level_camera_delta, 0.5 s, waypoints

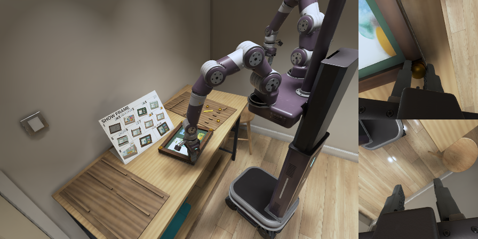R 545 552 1285, -1 100 0, -48 -1 87, 50. L -3 808 723, 0 100 0, 46 0 -89, 24. Base. Camera 870, -6 60 80, 100 9 0

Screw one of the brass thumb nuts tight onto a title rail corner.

R500500500500500500500 L500500500500500500515 B500500500
